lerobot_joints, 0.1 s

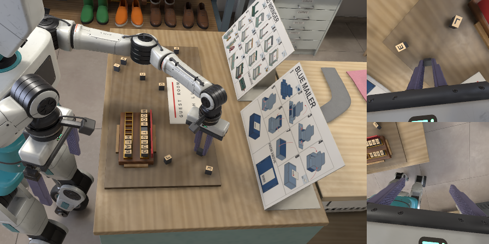R joints 142 49 -102 111 -48 104 -117, 328 -212 1177, 0 0 -100, 0 -100 0, 128. L joints 86 15 -82 49 83 -93 -71, 615 152 916, 0 -1 -100, -97 24 0, 21. Torso joints 358. Base. Camera 639 -565 1893, -9 64 -76, 96 25 10
{"right_j1.pos": 142.4, "right_j2.pos": 49.3, "right_j3.pos": -102.4, "right_j4.pos": 111.2, "right_j5.pos": -48.2, "right_j6.pos": 103.7, "right_j7.pos": -116.6, "right_grip.pos": 100, "left_j1.pos": 85.9, "left_j2.pos": 14.8, "left_j3.pos": -81.7, "left_j4.pos": 48.6, "left_j5.pos": 82.6, "left_j6.pos": -92.7, "left_j7.pos": -70.7, "left_grip.pos": 17, "t1.pos": 357.8, "forward.pos": 0.0, "left.pos": 0.0, "turn_left.pos": 0.0}

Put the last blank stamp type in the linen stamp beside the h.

{"right_j1.pos": 142.4, "right_j2.pos": 49.3, "right_j3.pos": -102.4, "right_j4.pos": 111.3, "right_j5.pos": -48.2, "right_j6.pos": 103.7, "right_j7.pos": -116.6, "right_grip.pos": 100, "left_j1.pos": 86.4, "left_j2.pos": 14.8, "left_j3.pos": -81.5, "left_j4.pos": 48.6, "left_j5.pos": 82.7, "left_j6.pos": -93.3, "left_j7.pos": -70.6, "left_grip.pos": 13, "t1.pos": 357.9, "forward.pos": -0.1, "left.pos": -0.1, "turn_left.pos": 0.0}
